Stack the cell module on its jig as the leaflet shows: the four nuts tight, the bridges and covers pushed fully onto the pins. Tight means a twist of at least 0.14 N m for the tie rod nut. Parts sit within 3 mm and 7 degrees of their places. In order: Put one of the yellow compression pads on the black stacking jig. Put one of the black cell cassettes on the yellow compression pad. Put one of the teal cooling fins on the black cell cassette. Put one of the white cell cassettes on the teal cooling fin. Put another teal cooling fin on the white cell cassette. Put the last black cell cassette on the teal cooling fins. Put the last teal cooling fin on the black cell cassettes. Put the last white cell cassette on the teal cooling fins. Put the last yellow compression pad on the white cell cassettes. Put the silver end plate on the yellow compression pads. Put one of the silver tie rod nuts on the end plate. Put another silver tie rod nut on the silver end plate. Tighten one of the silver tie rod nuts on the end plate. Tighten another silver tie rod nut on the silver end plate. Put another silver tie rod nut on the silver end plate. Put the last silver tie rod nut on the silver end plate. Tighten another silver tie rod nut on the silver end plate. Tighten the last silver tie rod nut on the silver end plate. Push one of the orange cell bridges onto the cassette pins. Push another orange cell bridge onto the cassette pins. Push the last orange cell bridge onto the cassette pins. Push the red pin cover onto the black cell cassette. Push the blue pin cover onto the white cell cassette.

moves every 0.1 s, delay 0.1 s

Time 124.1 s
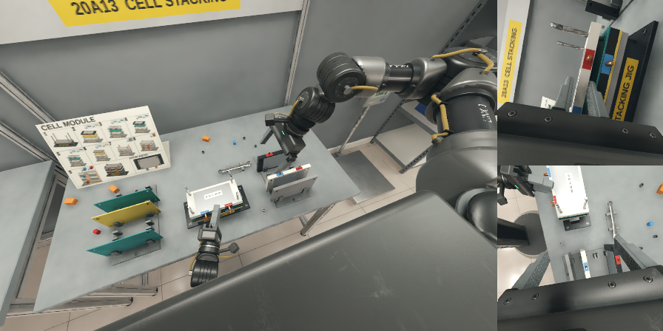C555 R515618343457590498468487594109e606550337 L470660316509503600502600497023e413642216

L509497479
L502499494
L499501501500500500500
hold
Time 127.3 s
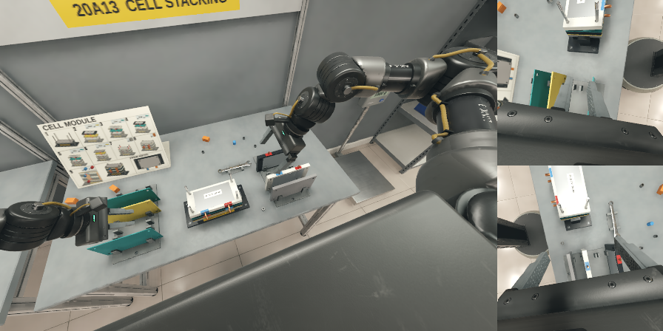C554 R514618344456590498468486594109e605550340 L406637299536587534526526407025e341562231

L475510482482496496500
L476514484485496497500
L477521488490497498500e500501499
L479526490494499499500
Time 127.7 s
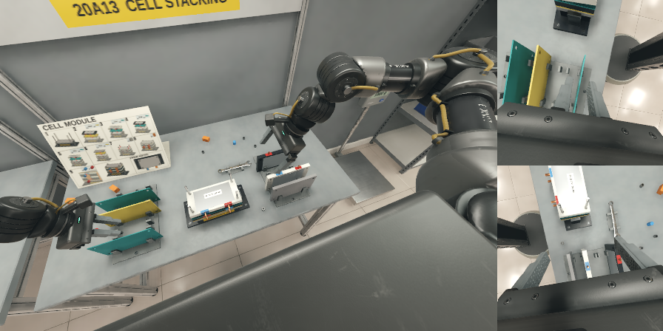C554 R514618344456590498468486594109e605550340 L396642293539590517532504405025e341560230

L484523493
L491516496499500500500
L496508498
hold
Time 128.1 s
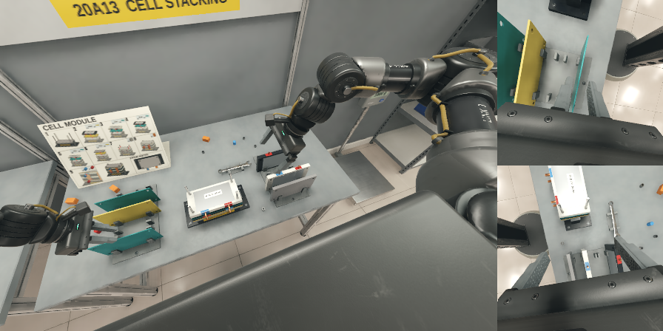C554 R514618344456590498468486594109e605550340 L390650291540591514532500405025e341562229

hold
hold
hold
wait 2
L500500501
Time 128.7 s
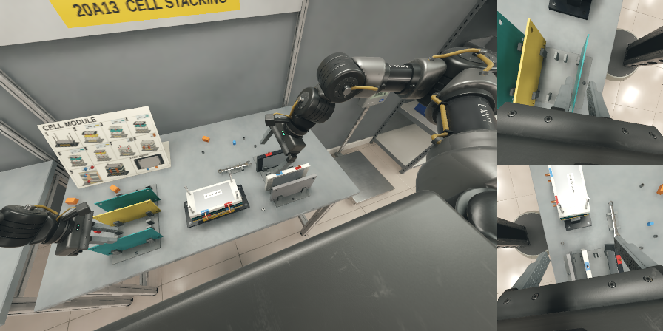C554 R514618344456590498468486594109e605550340 L390650290540591514532500405025e341562229

hold
hold
hold
L500504500
L500509500
